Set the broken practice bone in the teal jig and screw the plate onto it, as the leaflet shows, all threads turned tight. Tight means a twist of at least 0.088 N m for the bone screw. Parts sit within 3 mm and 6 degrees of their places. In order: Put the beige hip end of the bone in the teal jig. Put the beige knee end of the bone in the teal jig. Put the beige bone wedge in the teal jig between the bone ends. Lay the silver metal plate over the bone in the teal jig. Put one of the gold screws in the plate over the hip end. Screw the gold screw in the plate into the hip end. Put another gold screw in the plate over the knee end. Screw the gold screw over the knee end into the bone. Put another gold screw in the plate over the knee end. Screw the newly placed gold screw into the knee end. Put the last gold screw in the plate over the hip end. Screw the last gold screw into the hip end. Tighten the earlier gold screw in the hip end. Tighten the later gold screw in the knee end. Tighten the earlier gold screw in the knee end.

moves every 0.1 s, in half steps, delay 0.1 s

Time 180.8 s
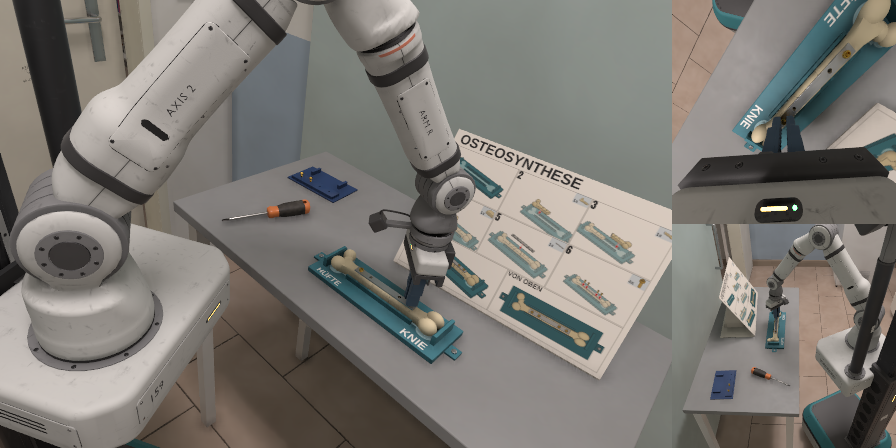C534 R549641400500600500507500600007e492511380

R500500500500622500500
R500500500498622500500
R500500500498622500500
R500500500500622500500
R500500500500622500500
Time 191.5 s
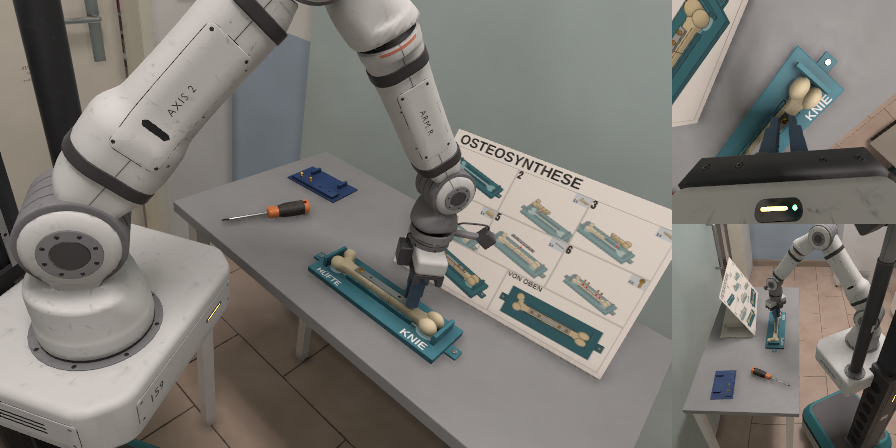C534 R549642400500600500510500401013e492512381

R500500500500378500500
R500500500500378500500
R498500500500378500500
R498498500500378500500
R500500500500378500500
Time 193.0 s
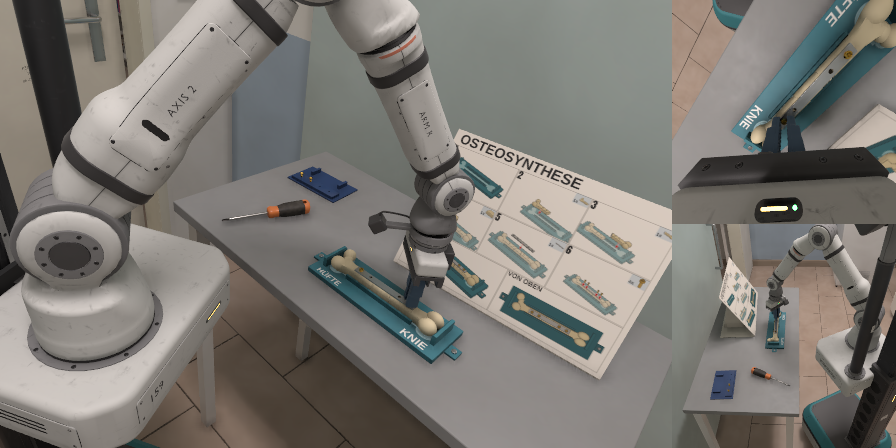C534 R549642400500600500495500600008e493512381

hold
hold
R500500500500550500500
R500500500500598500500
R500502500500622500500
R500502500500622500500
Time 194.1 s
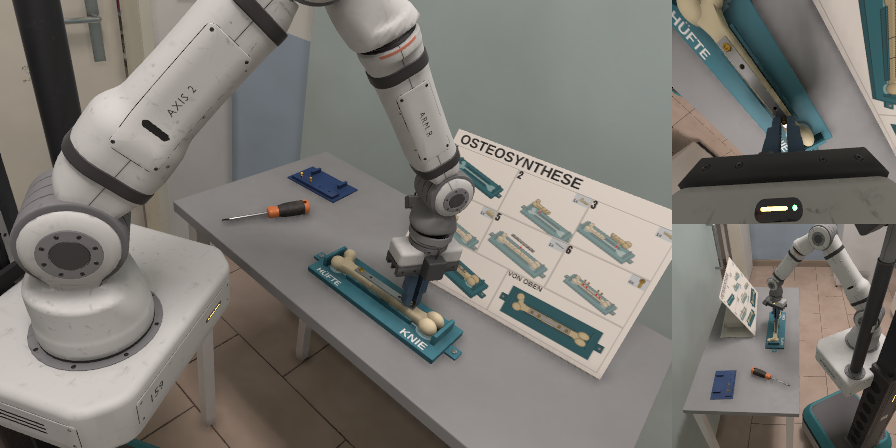C534 R549642400500600500600500507008e493512381

R500500500500624500500
R500500500500622500500
R500500500500622500500
R500500500500622500500
R500500500500622500500
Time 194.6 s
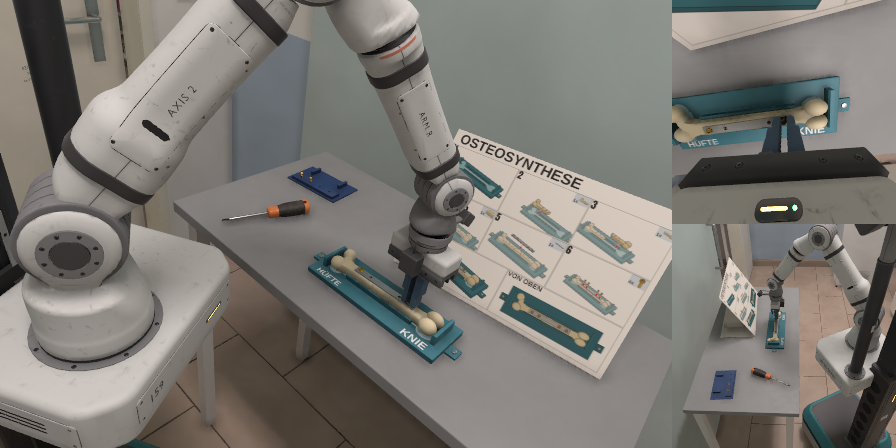C534 R549642400500600500560500420008e493512381

R500500500500622500500
R500502500500622500500
R500502500500622500500
R500502500500622500500
R500500500500624500500
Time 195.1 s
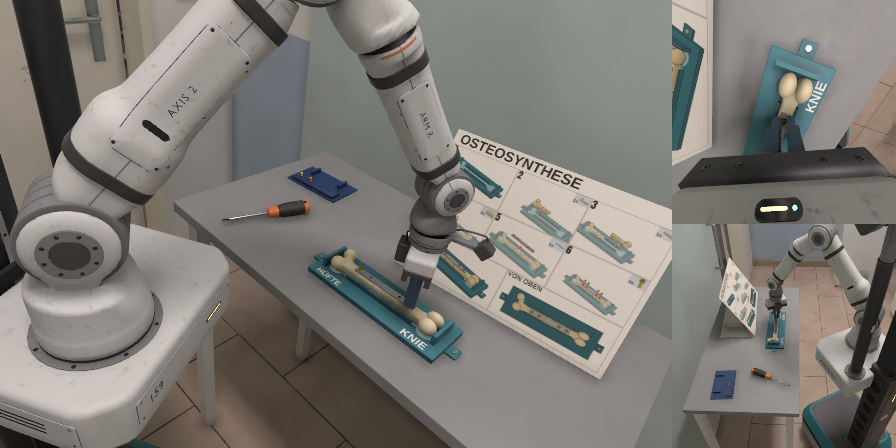C534 R549642400500600500446500416008e493512381

R500500500500624500500
R500500500500622500500
R500500500500622498500
R500502500500622498500
R500502500500622500500
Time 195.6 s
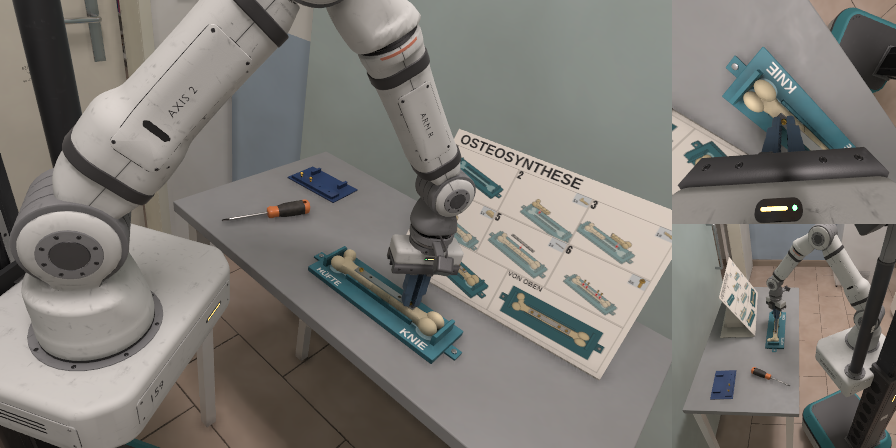C534 R549642400500600500401500511008e493512381

R500502500500622500500
R500502500498614500510
R500500500500574500505
R500500500500530500500
hold
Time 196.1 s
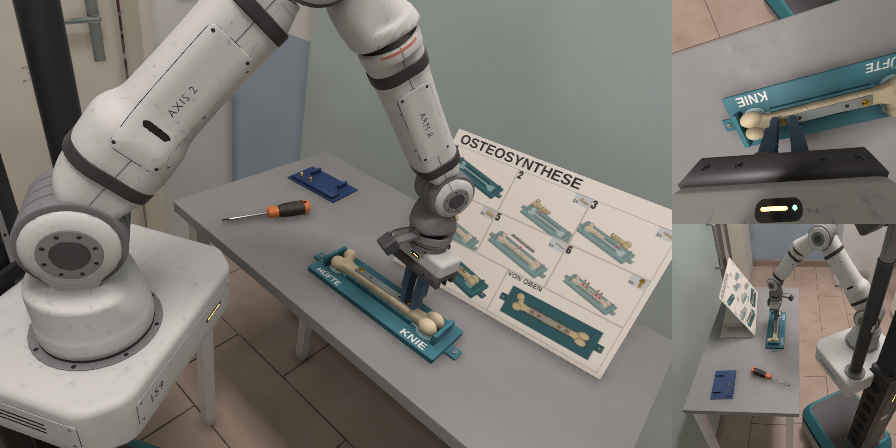C534 R549643400500600500443500582018e493512381

hold
hold
R500486504500496500500
R495472514500488500500
R483470539500464500500
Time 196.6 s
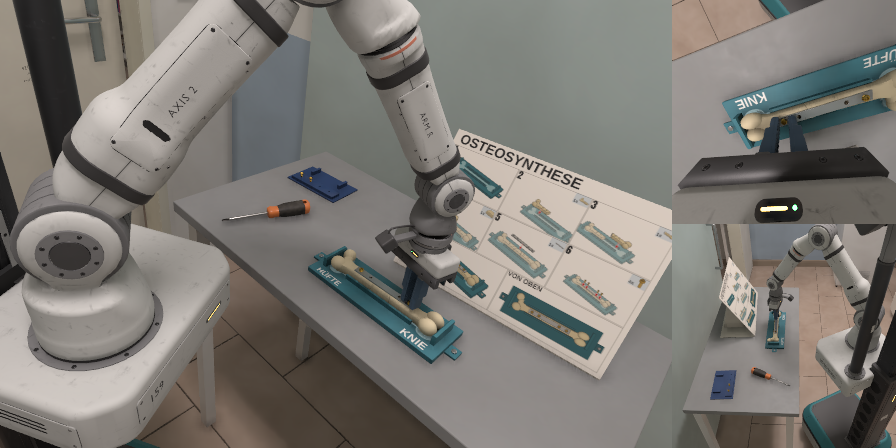C534 R549642400500600500445500583013e492512381

R472478566500438500508
R464486587500420500500
R460494595500410500500
R457498599500406500500
R459500599500406502500
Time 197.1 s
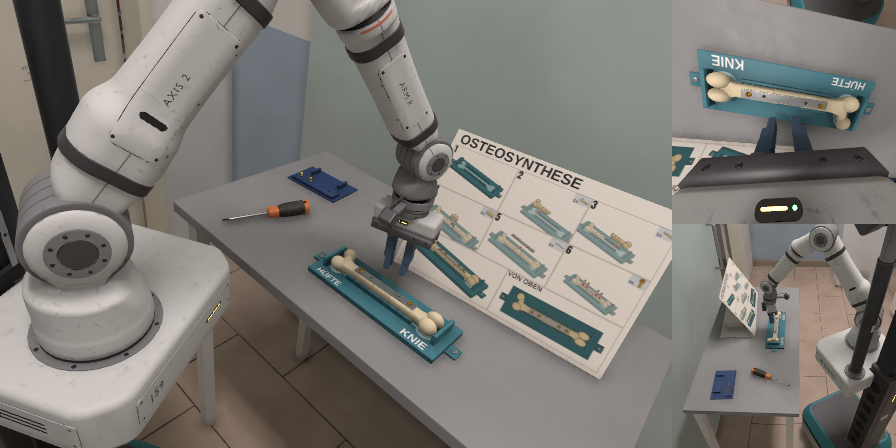C534 R541637417501600500409501541021e486509388

R459500599502406502500
R457500599502406502500
R457500599502406500500
R457500599500406500500
R459500599500408500500
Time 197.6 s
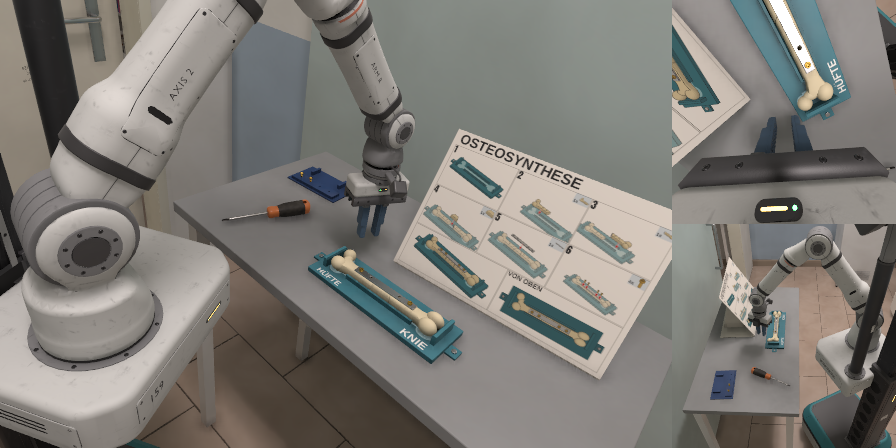C534 R529637443500600500409500458021e480511401

R459500599502408500500
R459500599502406502500
R459500599500406502500
R459500599500406500500
R457500599502406500500
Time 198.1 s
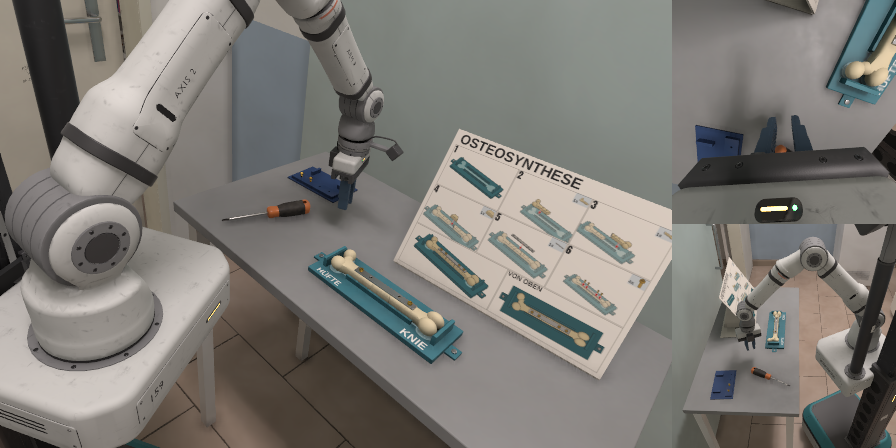C534 R518637469500600499472500404021e475516415

R457500599502406500500
R459500599500408502500
R462500595500410500500
R464500587502416500500
R470502568502434500500
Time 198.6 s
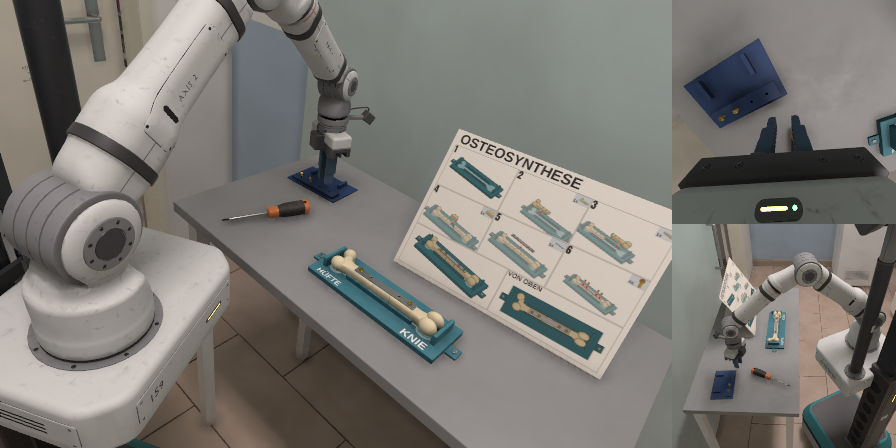C534 R507637495500600499553499415021e470525428

R478502550500452500500
R485502539500464500500
R487502533500470500500
R489504529502472500500
R490506525500474500500
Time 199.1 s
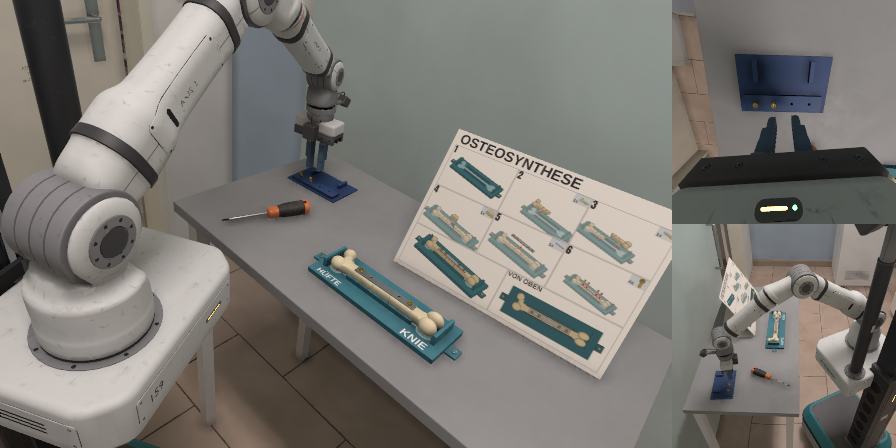C534 R501637508500600500585499447021e467531435

R492514517500482500500
R495518510
R498514502
hold
R500500500
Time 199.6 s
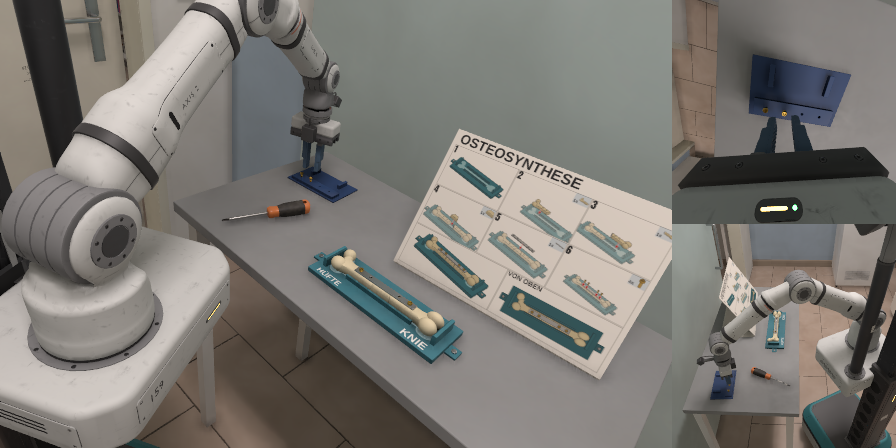C534 R499640512500600500591500459021e467535438

hold
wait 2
R502514500
R502530502
R502534502500498502500
R500526500
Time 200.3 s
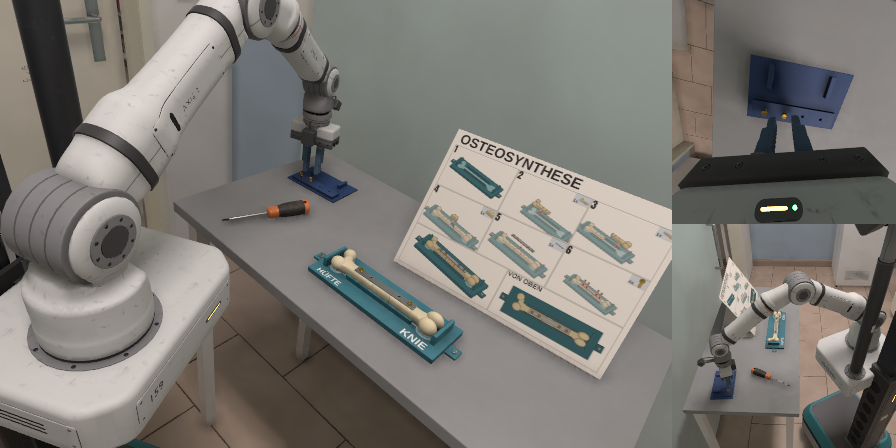C534 R499644512500600500591500459021e468538440

R500514500
R500504500
hold
R500500500500500500479
R500500500
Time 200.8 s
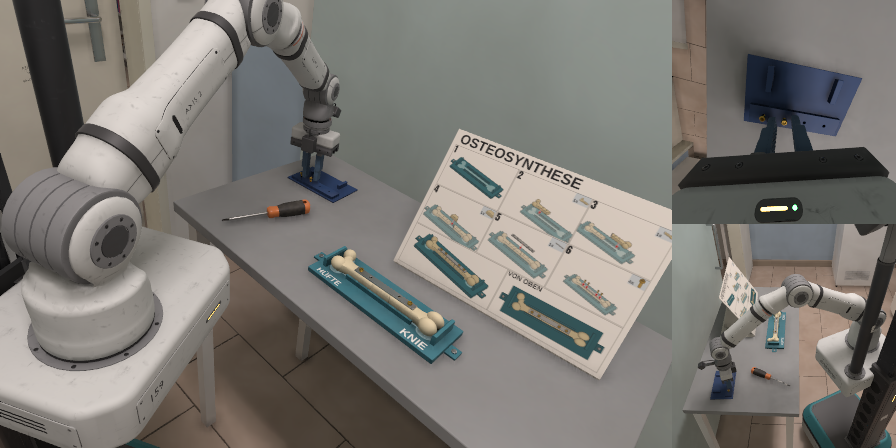C534 R499647512500600500591500459021e468539440

hold
hold
hold
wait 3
R500482500
R500462496
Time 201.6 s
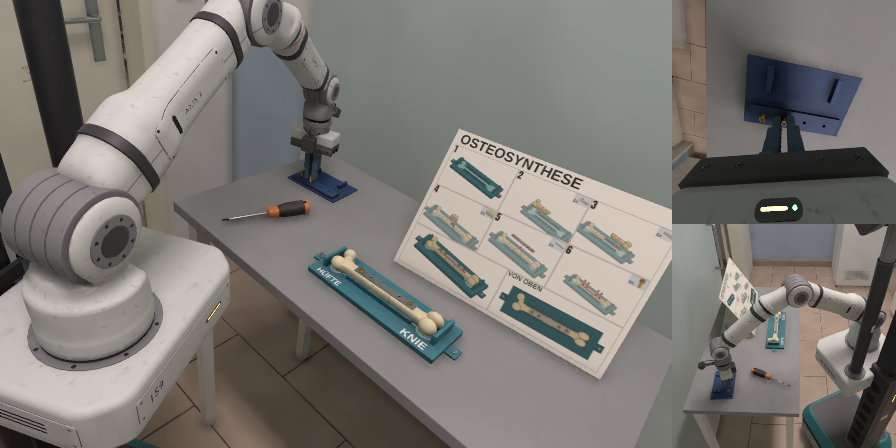C534 R499647512500600500591500460007e468539440

R508438477500488500500
R520428450500472500500
R533444417500454500500
R544472389500442500500
R547490378500434500500
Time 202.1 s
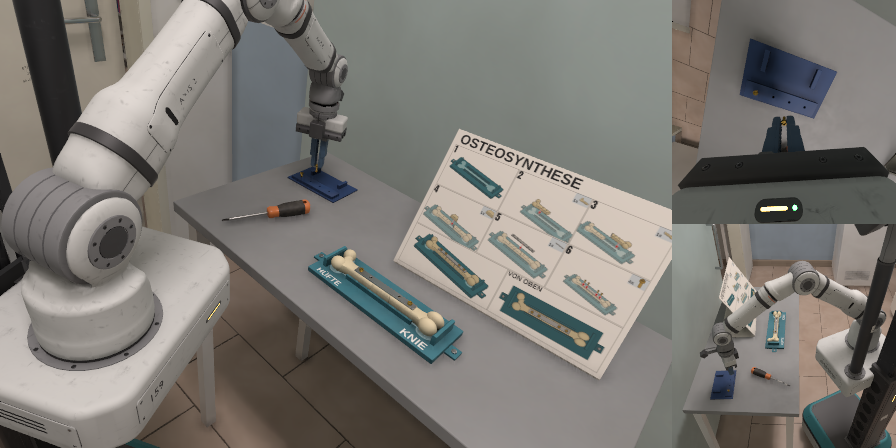C534 R503633503500600500597500477007e468527431

R549496376498432500500
R547500376498432500500
R549500378498432500500
R549500376500432500500
R547500376500430500500
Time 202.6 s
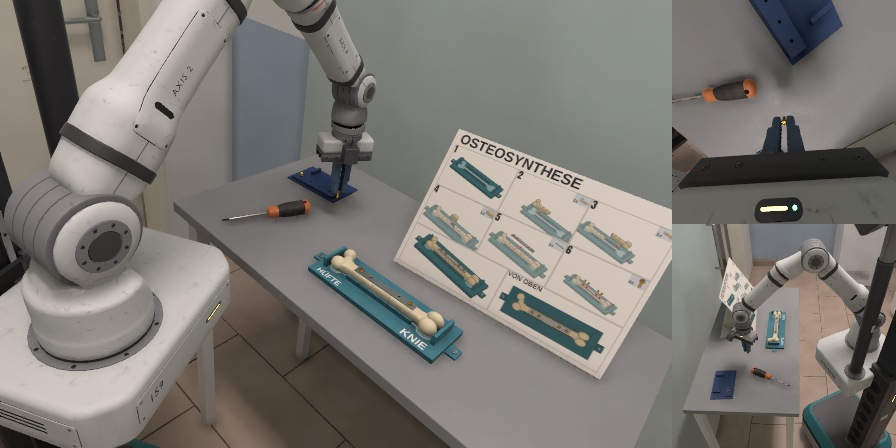C534 R516632471500600500593500537007e473514414

R547500376500430500500
R549498378498432498500
R549498378498432498500
R549500378498432500500
R547500380500432500500
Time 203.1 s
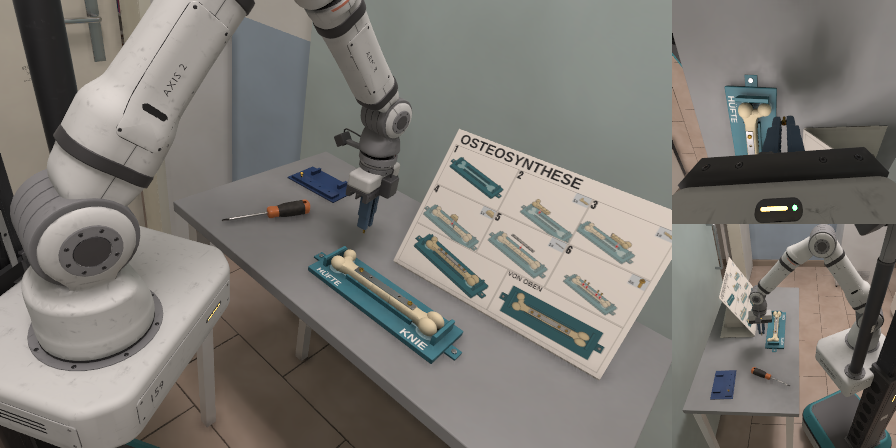C534 R531632435500600500549500587007e480507394

R544500385500436500500
R536500405500446500500
R528502428498458500500
R520502450498470500500
R515502463498480500500
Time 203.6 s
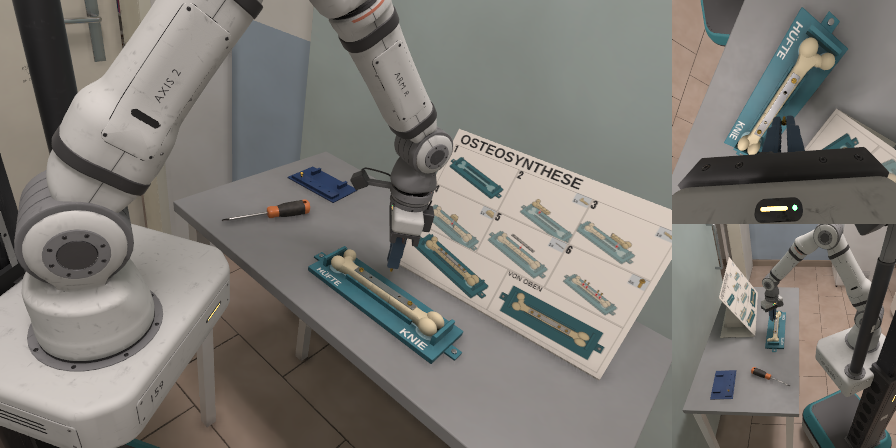C534 R541632412500600501506499600007e483506384

R513502469500484500500
R510506473500484500500
R506514482
R503520492500496498500
R500514500
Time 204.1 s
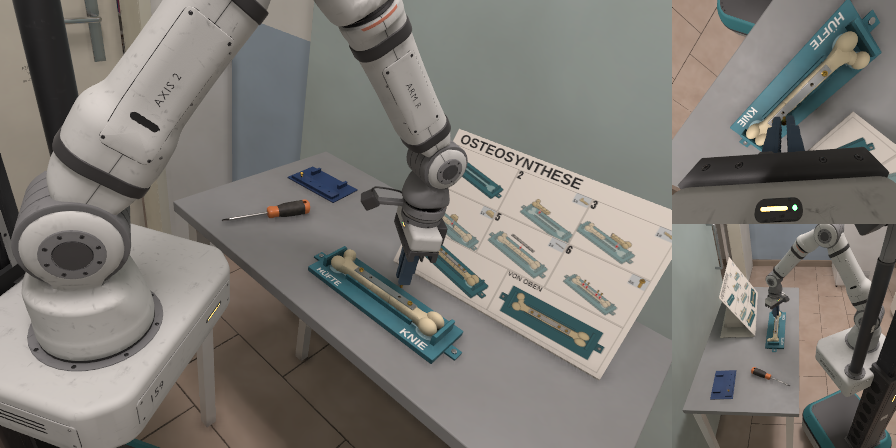C534 R544634404500600500491500600007e486507381

hold
R500500500
hold
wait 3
R500502500
R502506500
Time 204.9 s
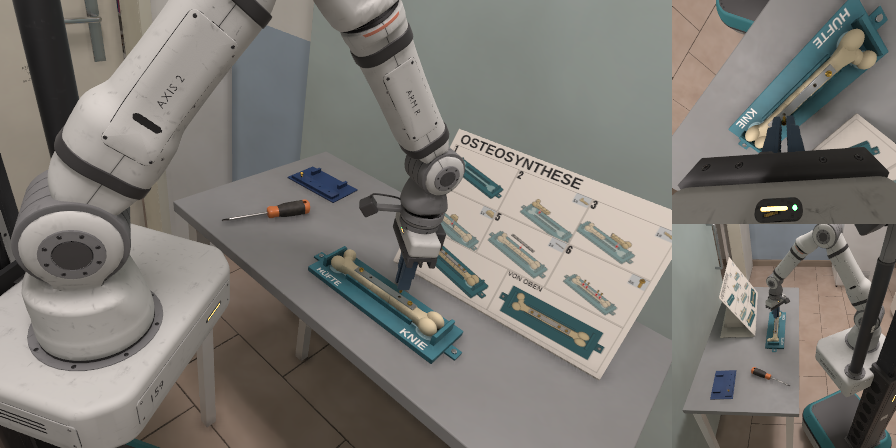C534 R544636404500600500490500600007e487508381

R502510500
R502510500
R500508500
R500506500
R500506500
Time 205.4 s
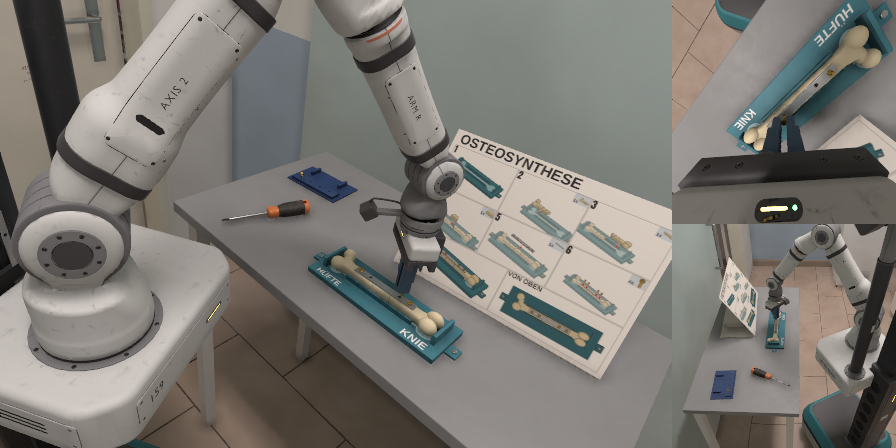C534 R545638404500600500490500600007e488509382

R500506500
hold
R498502500
R498502500
R500504500
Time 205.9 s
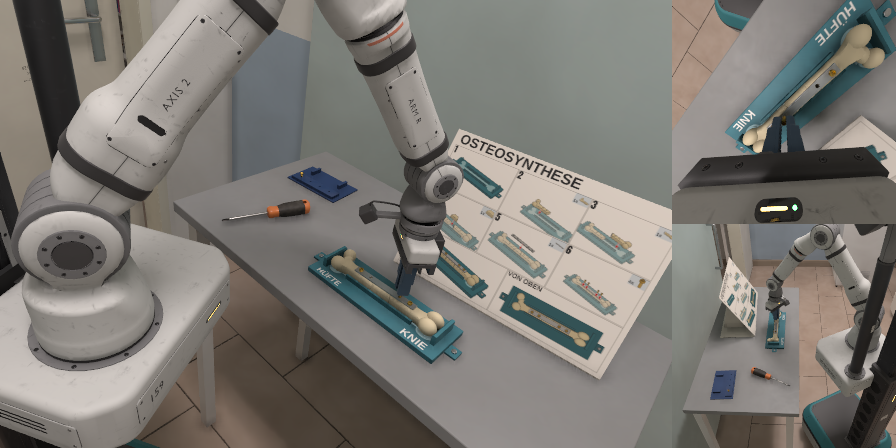C534 R544640404500600500490500600007e489509382

R500506500
R500500500
hold
hold
hold
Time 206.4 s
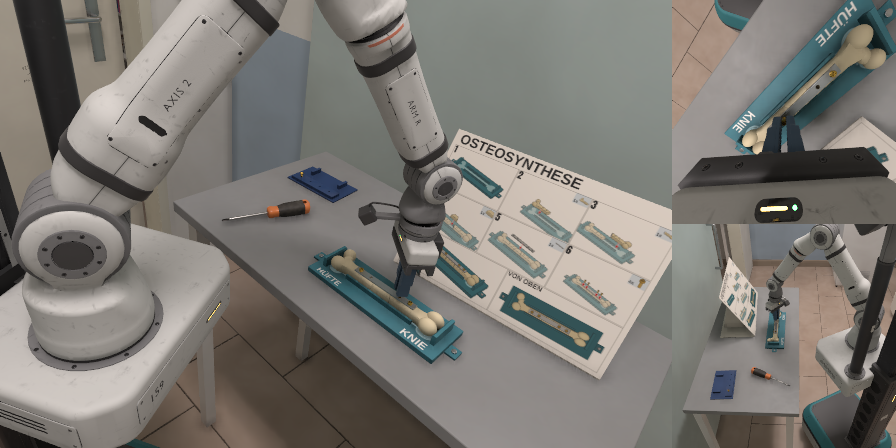C534 R544640404500600500490500600007e489510382

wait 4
R500502500
R500504500
R500504500
R500504500
R500504500
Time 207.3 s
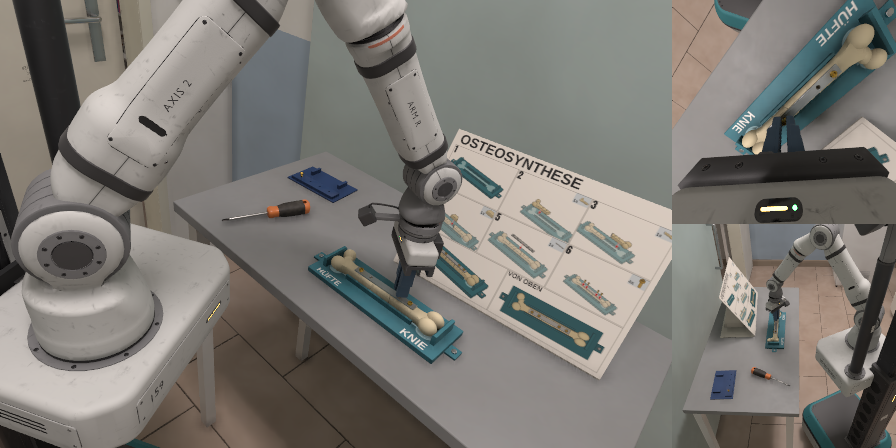C534 R544641404500600500490500600008e490510382

R500504500
hold
R500504500
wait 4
R502502500
hold
R500504498
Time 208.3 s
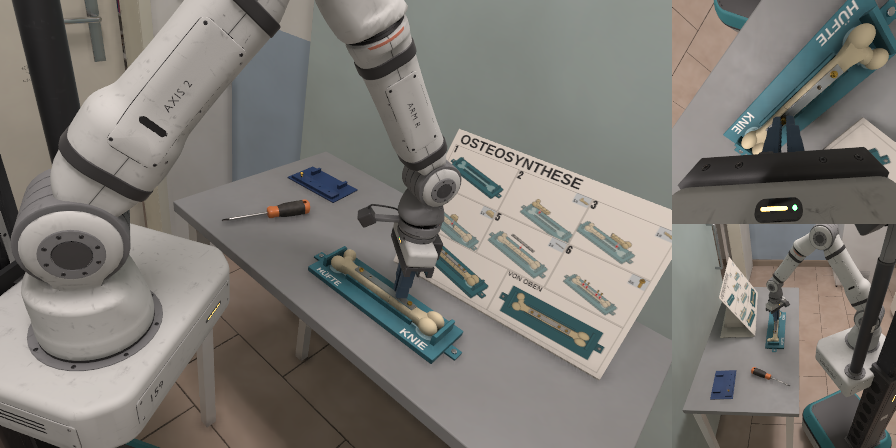C534 R544641404500600500490500600007e490510383

R498504498
hold
R498502500
hold
R498504502
hold
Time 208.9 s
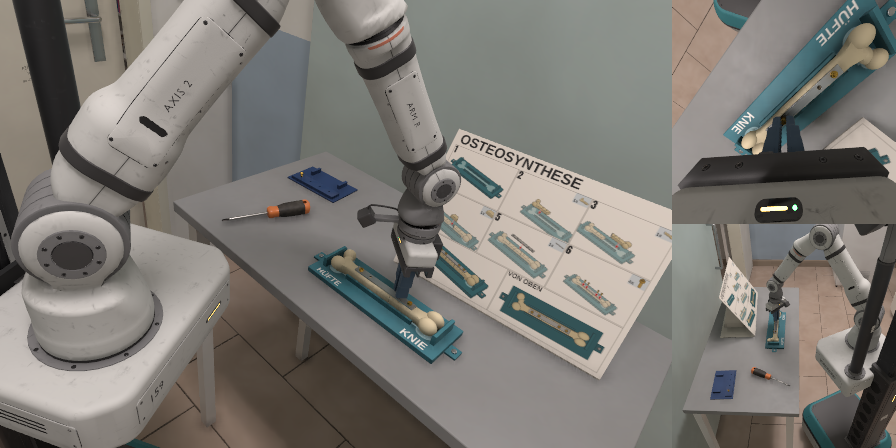C534 R544641404501600500490500600007e490510382

R500504502
R502504502500500502500
hold
R502502500
R504504498
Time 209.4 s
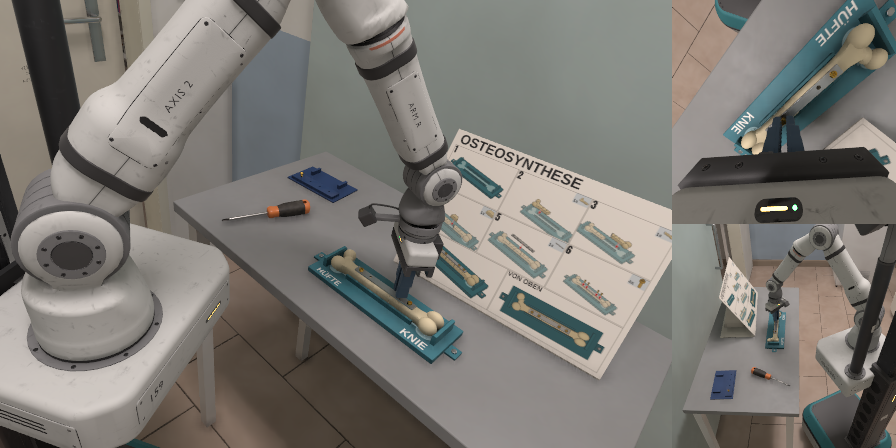C534 R544641404500600500490500600007e490510383

R502504496
R502502496
R501504494
hold
R501502494
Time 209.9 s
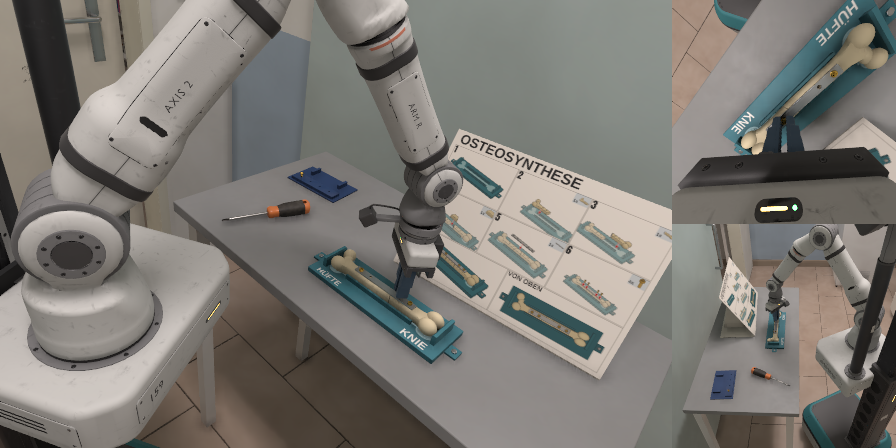C534 R544641404500600501490499600007e490510382

R499504494
R499504494
R497504494
R496502496
R496504498
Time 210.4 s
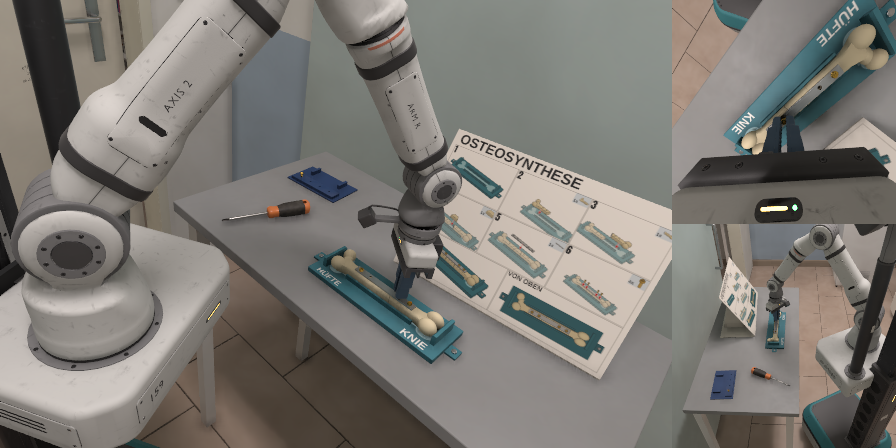C534 R544641403500600501490499600007e490510382

R496504500
hold
R498504502
hold
hold
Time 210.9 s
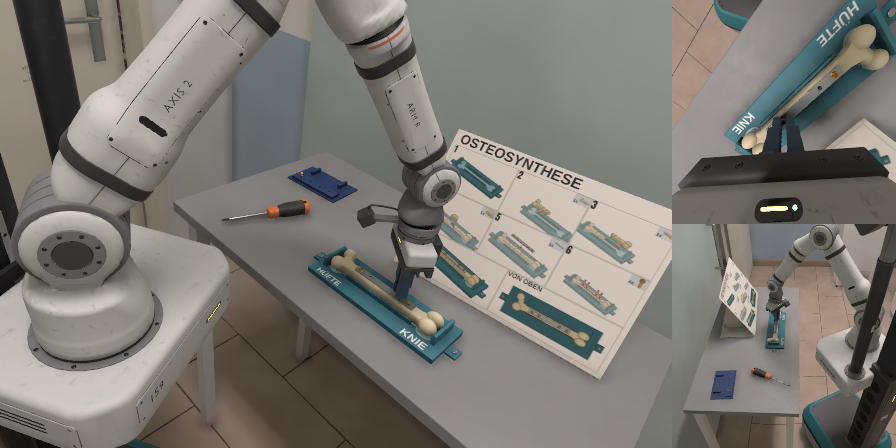C534 R544641404500600500490500600007e490510382

hold
R496504502
R498504504
hold
hold
R500502504
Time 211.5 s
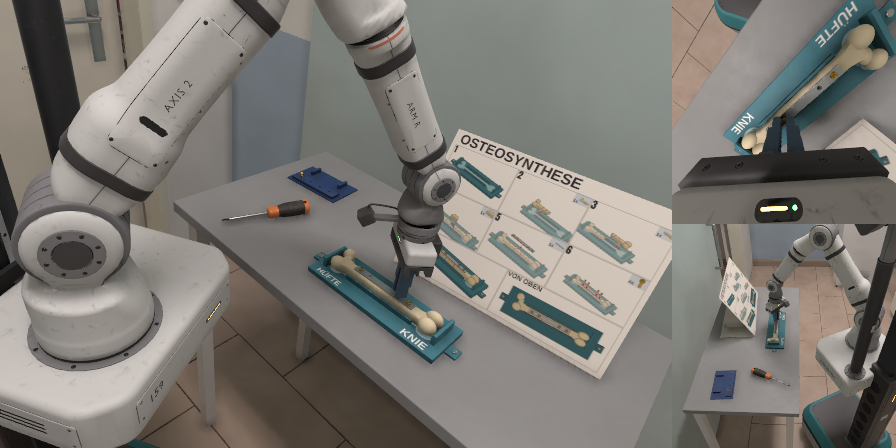C534 R544641404500600500490500600007e490510383

R502504504
R504504502
R506504501
R508504501
R510504501
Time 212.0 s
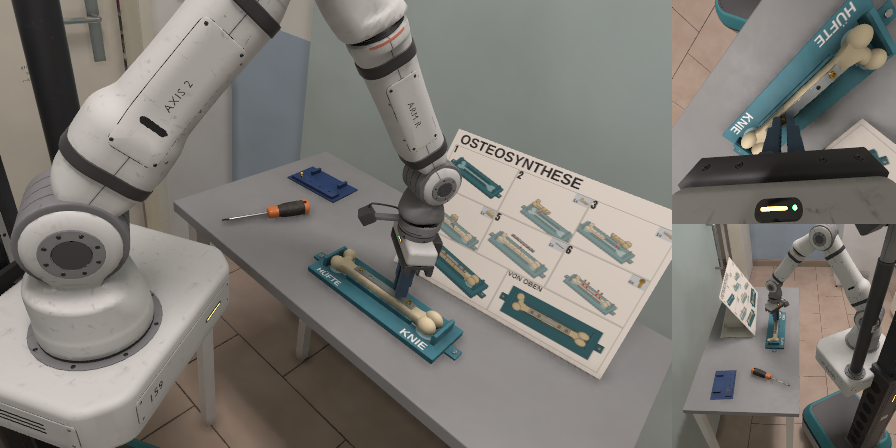C534 R544641404499600500490500600007e490511383

R508504499
R506504497
R506504497
hold
R504502498
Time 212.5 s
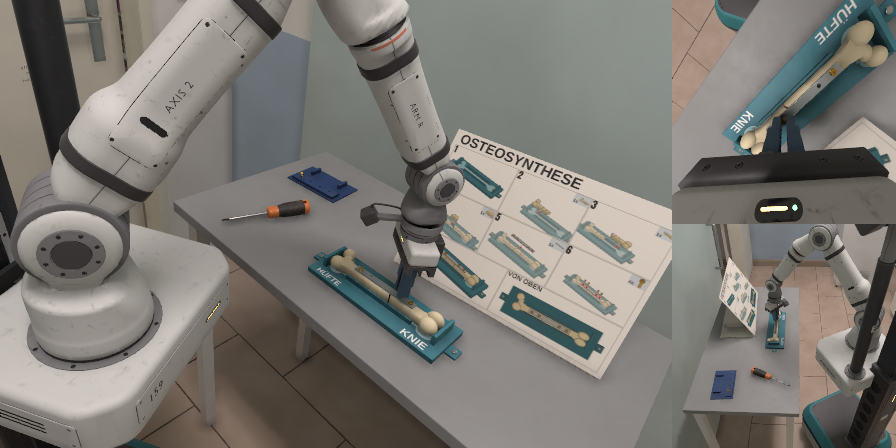C534 R545641404499600500490500600007e491511383

R502504498
R500504500500502498500
R498504502
hold
R496502502
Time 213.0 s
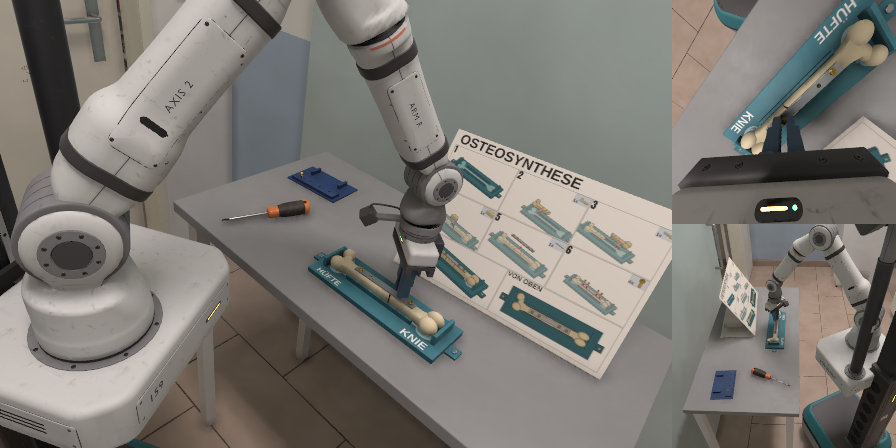C534 R545641404500600500491500600007e490510383

hold
R498504502
R500504500
R498504498
hold
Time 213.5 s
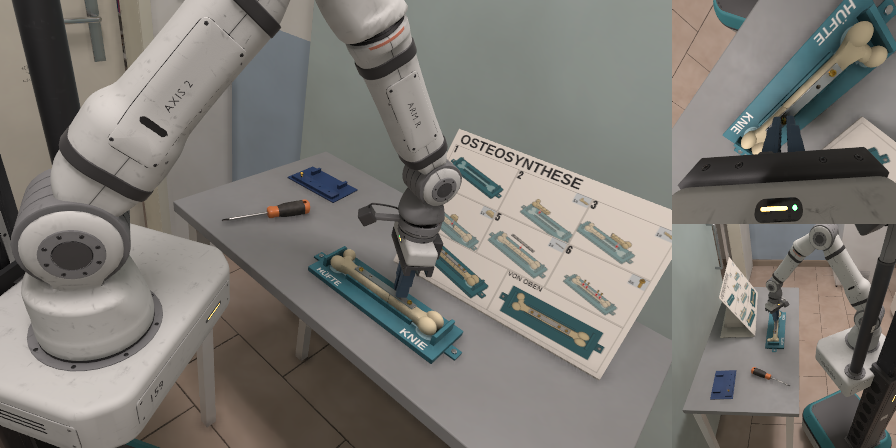C534 R544641404500600500491500600008e490510383

R500504498
R500502496
hold
R498504496
R496504496
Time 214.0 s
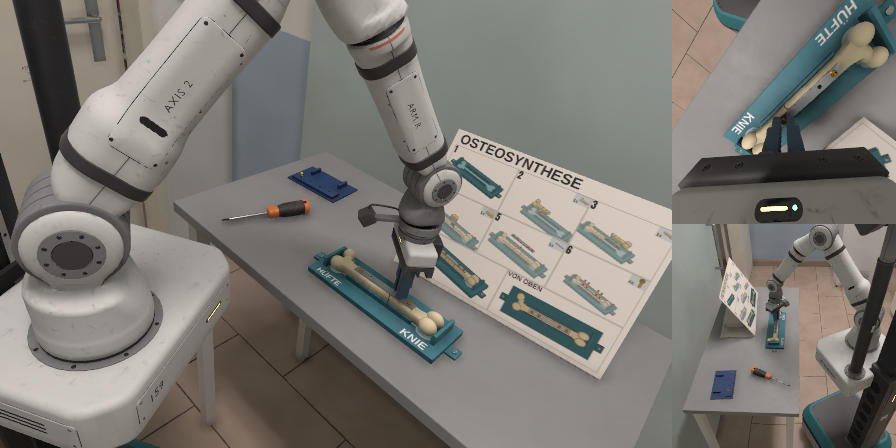C534 R544641404500600501491499600008e490510382

R496504498
R494504497
R492504497
R490504497
R490504499
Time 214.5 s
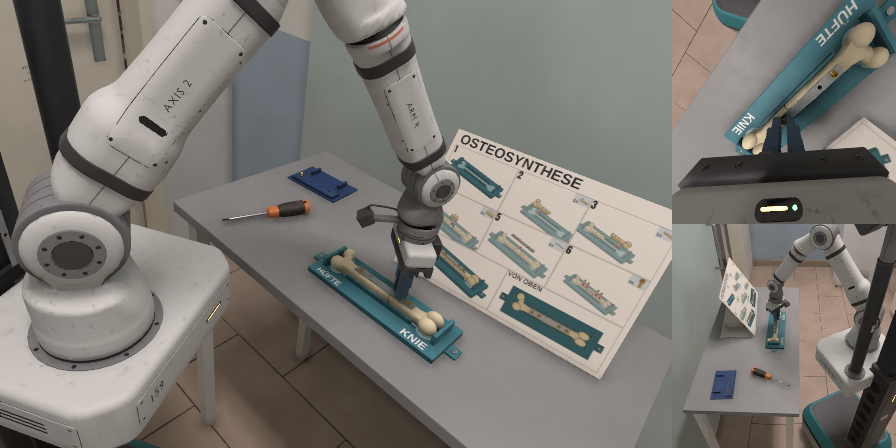C534 R544641404501600501491499600008e489510382

R490504501
R490504503
hold
R494504503
hold
